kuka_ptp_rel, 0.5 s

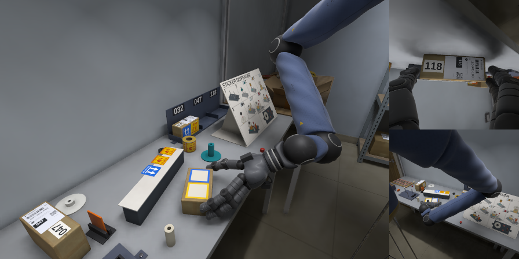R joints 47 39 -126 117 75 -53 -52, 582 -108 46, 83 18 -52, -21 98 0, 152, tips 0 -91 176, 15 87 178, -15 87 178. Torso joints 911. Base. Camera 487 318 458, 28 -85 -45, -95 -30 -3

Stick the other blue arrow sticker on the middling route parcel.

PTP_REL {A1 -9.53, A2 4.77, A3 12.47, A4 7.69, A5 0.16, A6 2.28, A7 -12.58}
SET_thumb({thumb_x 0.0, thumb_y 1.4, thumb_z 0.0})
